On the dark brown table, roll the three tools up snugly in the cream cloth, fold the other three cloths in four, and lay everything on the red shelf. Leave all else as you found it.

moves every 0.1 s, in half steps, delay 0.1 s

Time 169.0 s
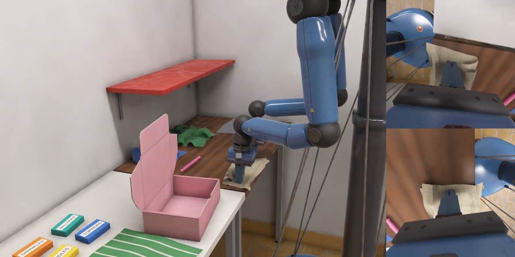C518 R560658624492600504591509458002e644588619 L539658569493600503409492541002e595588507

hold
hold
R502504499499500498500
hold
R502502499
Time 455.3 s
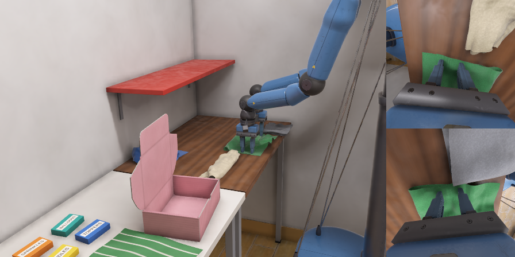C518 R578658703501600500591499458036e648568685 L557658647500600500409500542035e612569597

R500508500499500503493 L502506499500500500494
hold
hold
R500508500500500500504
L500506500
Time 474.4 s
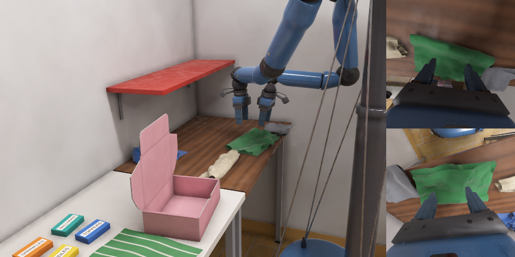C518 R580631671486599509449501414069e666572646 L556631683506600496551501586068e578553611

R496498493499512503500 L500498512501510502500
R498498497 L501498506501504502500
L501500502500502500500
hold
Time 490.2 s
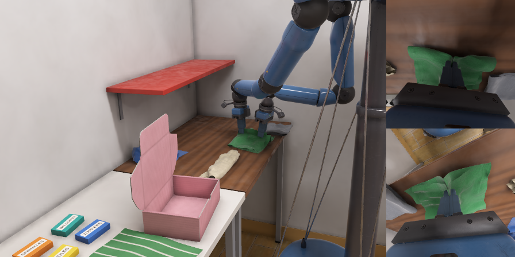C518 R577646670486599510440500420003e663592647 L556646686506600496561500580004e577570615

R499460498500496500500 L498460497500496500500
R499460498500496500500 L498460497499496498500
R500462500500496500500 L498462497
R500462500500496500500 L497462495500496500500
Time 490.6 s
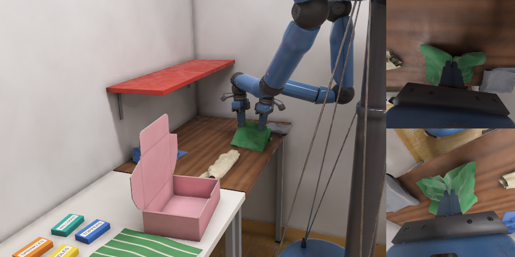C518 R577637670486598510441500419003e662593647 L556637686506600496558500581004e577572612

R500462500499492498500 L499462494500492500500
R500462500501488497500 L496462493500488500500
R500464500502486499500 L495464491498484501500
R499464498500482500500 L493464488498482501500
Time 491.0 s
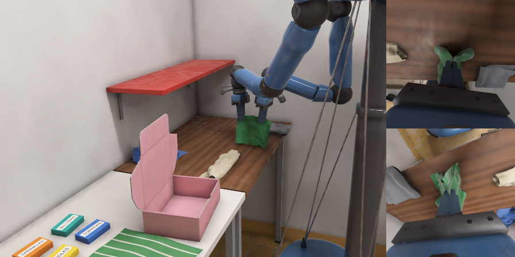C518 R577629670486599509446500416003e660593647 L555629685506600497554499584004e577573611

R499464498499482498500 L491464485500482500500
R498466501499482498500 L490466483500482500500
R498470501499484498500 L490470483499484498500
R500474500499486498500 L491474485499486498500
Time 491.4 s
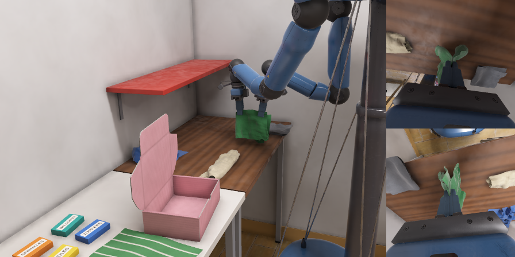C518 R577620670485599506460500408003e656593648 L553620681506600497540500592004e576575608

R499482498500490500500 L496482489500490500500
R500490500500494500500 L498490492500494500500
R500494500 L498494497
R500498500
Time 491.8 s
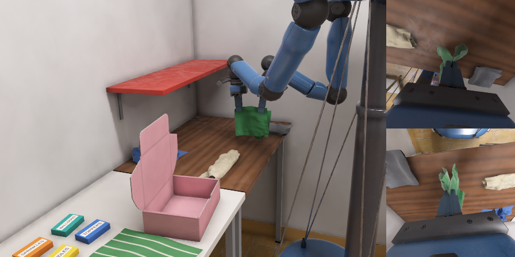C518 R577617670485599505466500406003e655593648 L552617679507600498534500594004e576575607

L500500500
hold
hold
hold
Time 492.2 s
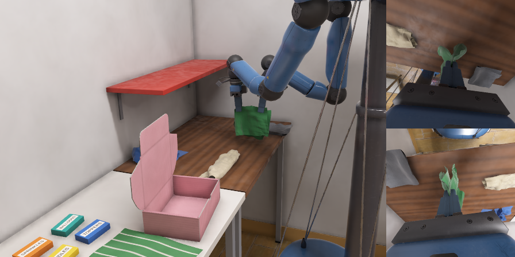C518 R577617670485599505466500406003e655593648 L552617679507600498534500594004e576575607

hold
hold
hold
hold
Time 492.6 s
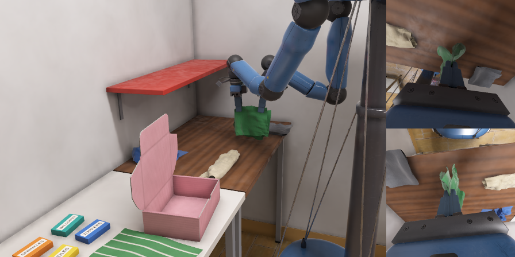C518 R577617670485599505466500406003e655593648 L552617679507600498534500594004e576575607

hold
hold
hold
hold
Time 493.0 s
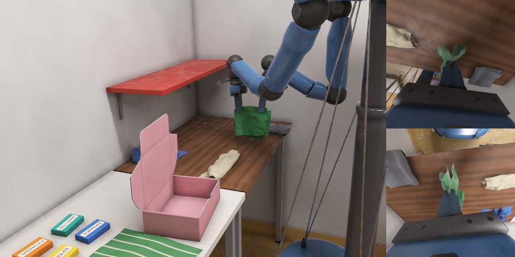C518 R577617670485599505466500406003e655593648 L552617679507600498534500594004e576575607

hold
hold
hold
hold
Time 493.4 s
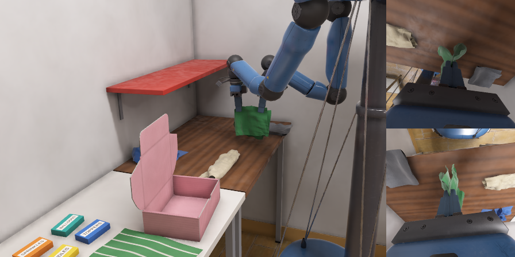C518 R577617670485599505466500406003e655593648 L552617679507600498534500594004e576575607

hold
hold
R500498500500496500500 L498500497500496500500
R499498498502492499500 L496500493501492502500
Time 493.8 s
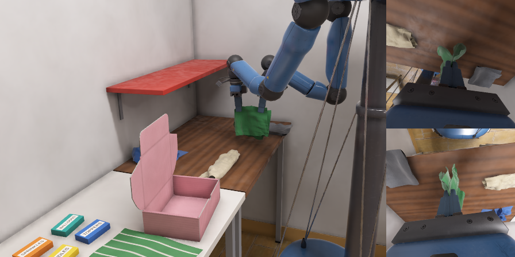C518 R577617670485599505466500406003e655593648 L552617679507600498534500594004e576575607

R496500498504486500500 L494500485503486501500
R495500499504480500500 L492498479504480500500
R491498496504474500500 L488498472506474499500
R488498495507472500500 L486500469507472500500
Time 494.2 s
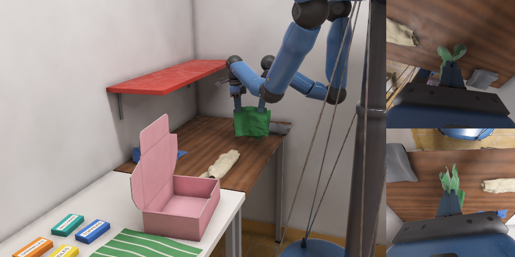C518 R576617670485599506478502402003e654593649 L550617675507600501522497598004e576579602

R485500495507472500500 L482500466505472501500
R483500491507472500500 L484498465504472500500
R482498490507470500500 L484498465506470499500
R482498490505470501500 L484500465507470500500
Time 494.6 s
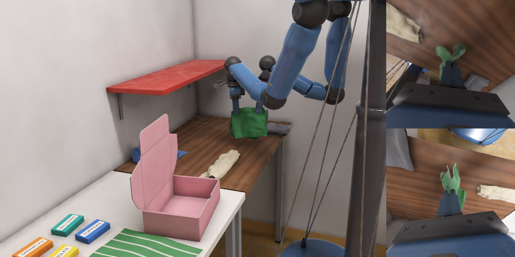C518 R573617669484598508497507400003e653593649 L547616669506600507503493600004e577582596

R481498488505472501500 L483500464507472500500
R478498487507472500500 L482498462507472500500
R478498487507470500500 L479498461504470500500
R477498485507470500500 L479498461504470500500
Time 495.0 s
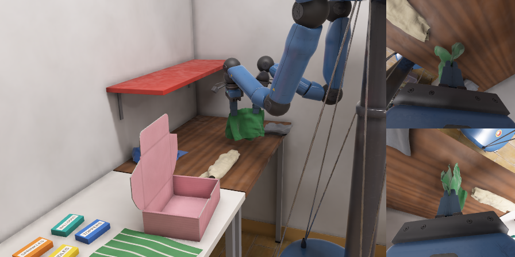C518 R568616666481598509522513403003e650593650 L542616659503599514478487597004e578587586

R476498486507472500500 L481498460505472501500
R472496484506472503500 L480498458506472503500
R470494481506472503500 L479496457508472505500
R466494478506474503500 L478496455508472505500
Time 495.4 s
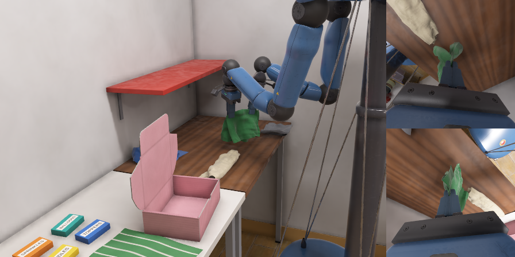C518 R562616662478597509543518411003e646593650 L538616650498598519457482589004e581590577

R462494476508474505500 L477494453506474503500
R460494472508472505500 L476494451505474504500
R459494471506472503500 L476494451506472506500
R457492470506474503500 L476494451506472506500
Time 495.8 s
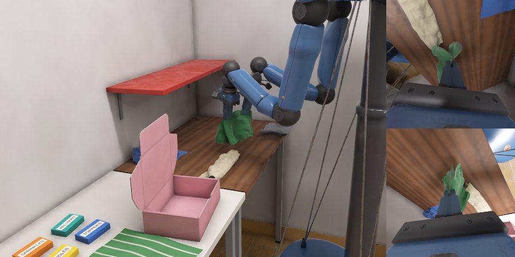C518 R554615657474596510557524422003e642593650 L533615641492597523443477579004e584591571

R456492468508474505500 L475494450506472503500
R456494468508472505500 L475494450506472503500
R457496470508472505500 L474496452506474506500
R457498470506474503500 L474498455506474506500
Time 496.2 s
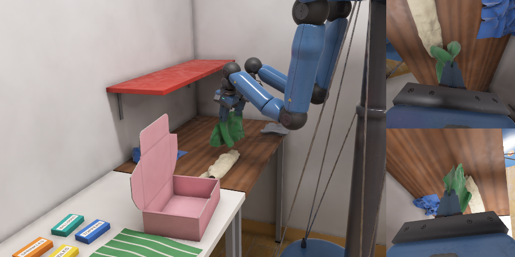C518 R543613650469594509573530439003e633592648 L527613629482595525427470561004e589593563

R458500469504480502500 L473500458504478502500
R459502471501484502500 L471502459501482502500
R458504469501484502500 L469506460499484503500
R458506469501486502500 L470508462499486503500
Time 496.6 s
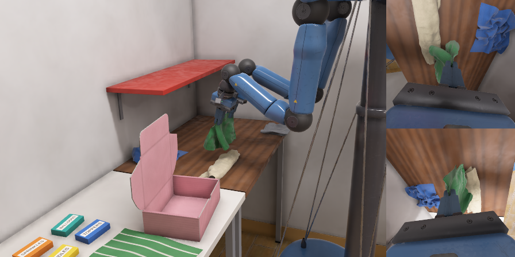C518 R535614644466594507580533450003e628590647 L522613621477594525419467549004e591593561

R462508471499488503500 L472508465501488502500
R469506474499488503500 L477506472501488502500
R478504483501492502500 L483504480500490500500
R488502491500494500500 L488502488
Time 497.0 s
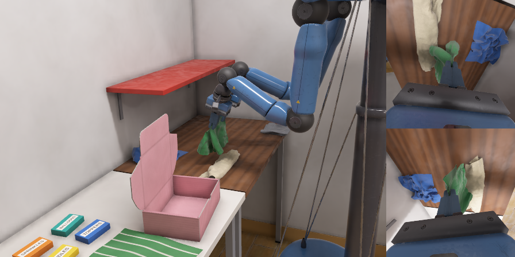C518 R527615637464593504584534458003e622589645 L515615613473594523415466541004e592593559

R495500496 L495500496500498500500
hold
R500500500
hold
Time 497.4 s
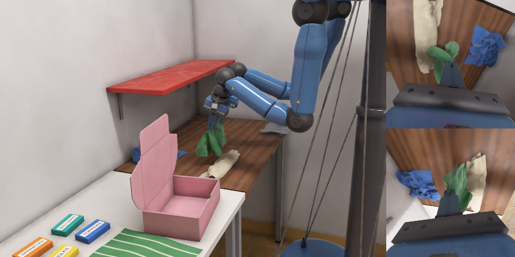C518 R525616636464593503586534461003e620588645 L514616611473594522414466539004e592593559

hold
L500500500
hold
R500504500 L500504500
R500508500 L500508500
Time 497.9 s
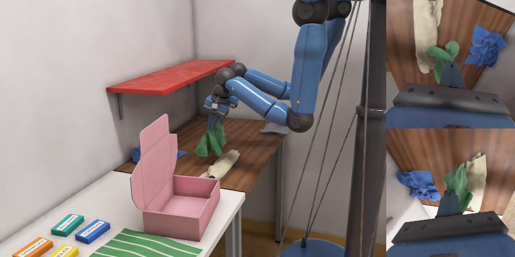C518 R525616636464593503585534461003e620588645 L514616611473594522414466539004e592593559

R503514501501500497500 L500514500499500498500
R504520500 L502518499498500497500
R510520497498500497500 L510518497
R518516492498500497500 L518516492499500498500
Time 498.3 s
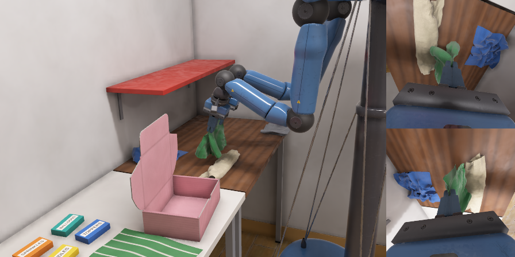C518 R525619636465594503586533461003e621588645 L514619611474594521414468540004e592593559

R527512486498500497500 L527514486498500497500
R535512484 L535512484
R535512484498500497500 L535512484500500496500
R531514486500500496500 L531512486500500496500
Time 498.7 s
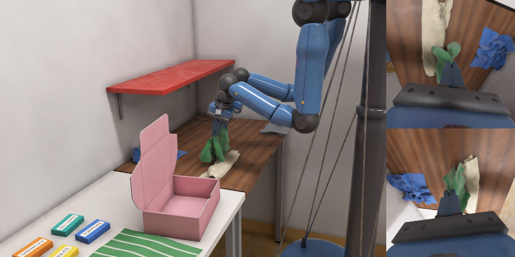C518 R530622633468595501586530460003e625590645 L519622609476595520413470540004e597593556

R527516486500500496500 L528516488497498495500
R525518487497500495500 L525518487
R526518489497500495500 L525518487498500497500
R526518489498498497500 L528518488500500496500
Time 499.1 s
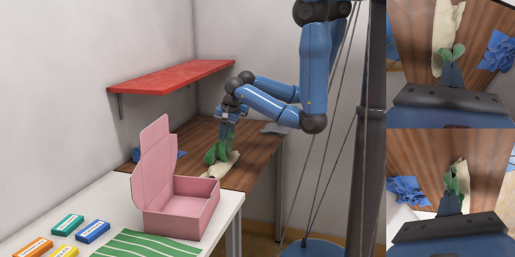C518 R538626630471596500587526459003e631591645 L526626606479596519412473540004e603593552

R528518488498498497500 L528518488500500496500
R525518487498500497500 L525518487498500497500
R525520487498500497500 L523518488498500497500
R523520488500500496500 L523520488498500497500
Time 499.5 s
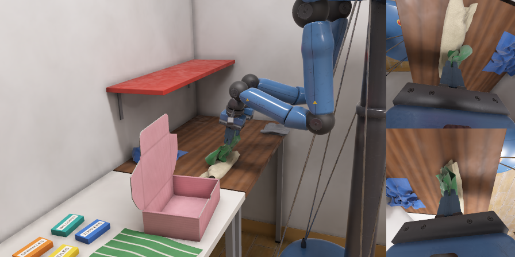C518 R543630628473596499588524459003e634592646 L532630603482597518412476540004e607592549

R523520488500500496500 L524520490498500497500
R524522490498500497500 L524520490498500497500
R524522490498500497500 L525522487498500497500
R523520488498500497500 L525522487500500496500
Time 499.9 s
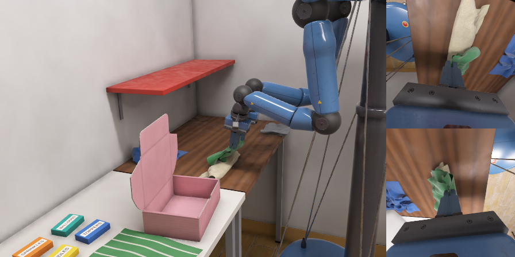C518 R548635625476597498589521459003e638592646 L537635601485597517411479541004e611591546

R525520487498500497500 L523520488
R523520488 L523520488498500497500
R522522490499500498500 L524522490
R524522490498500497500 L523522491499498498500
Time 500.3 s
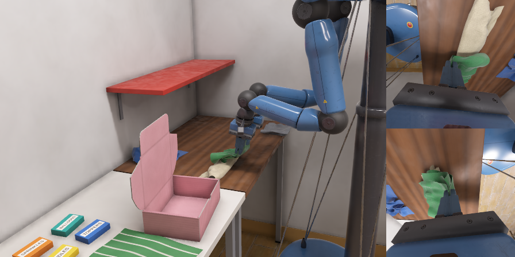C518 R554640622478598497589519459003e643593647 L543640598487598516411482541004e616590542

R524520490 L523522488499498498500
R523520488 L523520488499500498500
R523522488499500498500 L523520488
R523522488498500497500 L523520488499500498500
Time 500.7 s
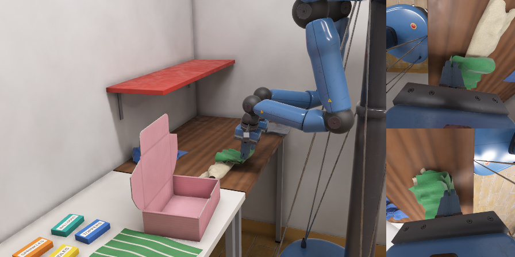C518 R558644620479598496589517458003e646593648 L548644596488598515410483541004e619589540

R523520488 L523520488498500497500
R524520490 L524520490
R524520490499500498500 L524520490
R523520488 L523518488501500497500
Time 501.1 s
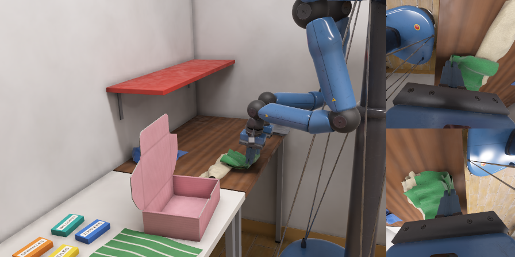C518 R564649618481598495589516458003e650593649 L553649594490598514410485541004e622587536

R525518487 L523518488
R526516489499498498500 L525518487
R522516490 L523516488
R518514492499500498500 L520514491
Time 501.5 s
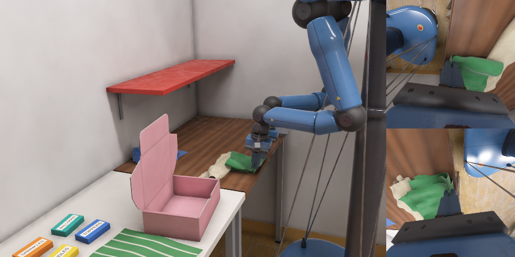C518 R570653615482598494590514459003e654593651 L559654591491599514410486541004e626584532

R513510495 L513510495499500498500
R510506497 L508504498
L503502498
L502502499
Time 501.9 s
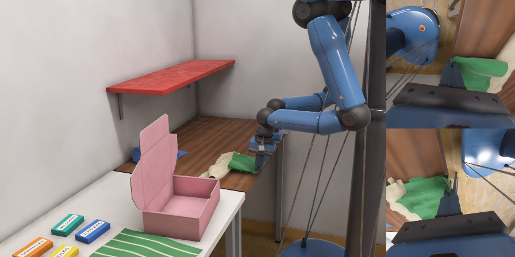C518 R573655614482598494590514459003e655593652 L561655590491599514410486541004e627584530

hold
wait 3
R502500499502500499512 L503500498500500500511
R504498500502500499525 L507498496500500500524
R506496499 L507496496
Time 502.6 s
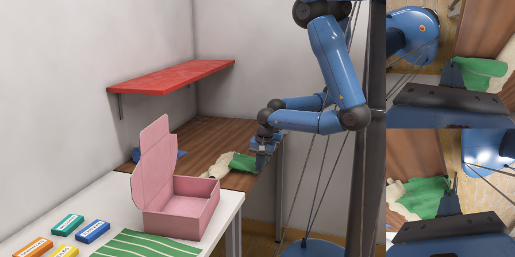C518 R573655614482598495590514459003e655593652 L562655589491599514410486541004e627583530

R507494496500500500536 L506494499500500500536
R507492496 L506492499
R505490497500500500530 L505490497500500500532
R502488499 L503486498
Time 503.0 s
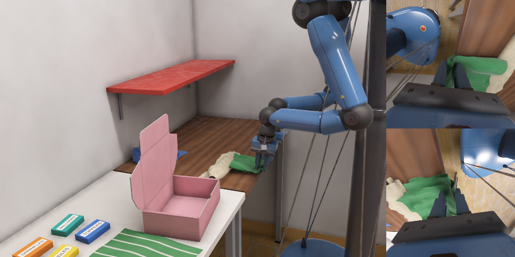C518 R574654613482598495590514459032e656593652 L563654589491599514410486541029e628583528

R500482500 L500482500
R498472501 L498474501
R498464501 L498464501
R495458503 L497458502
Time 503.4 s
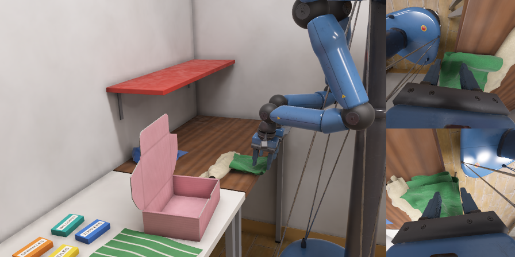C518 R574649613482598495590514459047e656593652 L563649589491599514410486541047e628582528

R493456504 L493456504
R489456504 L487456505
R485462506 L485462506
R489478504 L491478505
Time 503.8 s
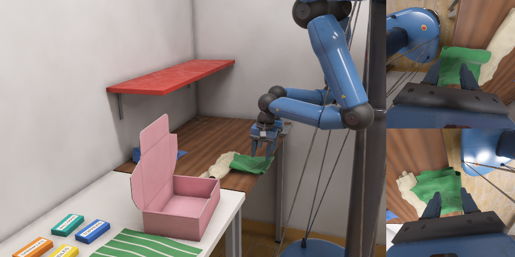C518 R572639614482598495590514459047e654593651 L561639590491599514410486541047e627583530

L497492502
hold
hold
B500501501
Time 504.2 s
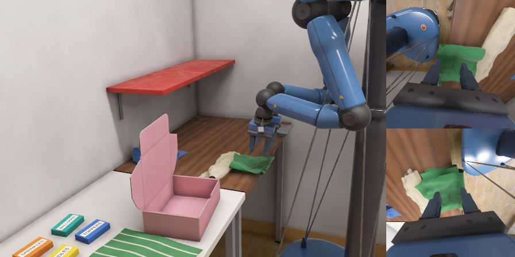C518 R571637614482598495590514459047e653593651 L560637590491599514410486541047e627584530

B503509511
R500500500 B508521526
B511530537
B510528534
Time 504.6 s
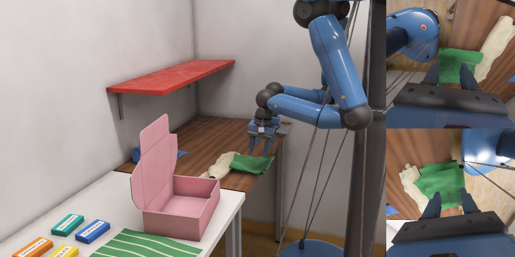C518 R567637608482598493592514463047e643593646 L557637583490599513408486537047e625584524

B506516520
hold
hold
hold
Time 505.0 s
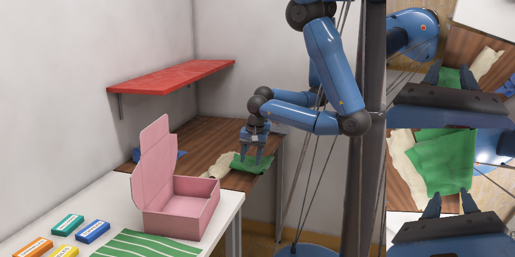C518 R558638597484598494594514468047e637593643 L550638572490599514406486532047e624584521

hold
hold
hold
R495500494
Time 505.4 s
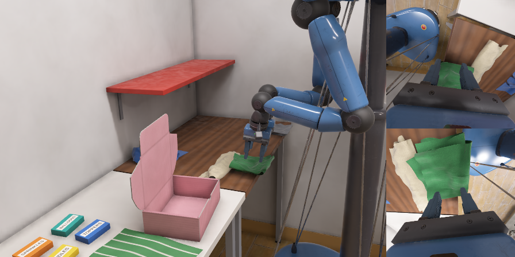C518 R561637600483598493594514468047e638593644 L553637575489599513406486532047e624584521

hold
hold
R498496510 L497496508 B500500500
R486496513501502502496 L484494509499500503496
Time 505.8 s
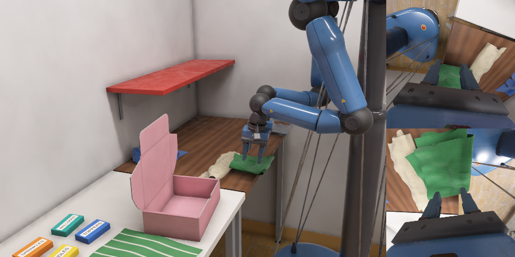C518 R560637599483598493594514468047e637593643 L552637574490599513406486532047e624584521

R471492522503504503500 L465492514500502504500
R460488532506504504492 L450490521501504506493
R453484541509504505500 L443486528500504509500
R448482550508506507489 L436482534500502509496
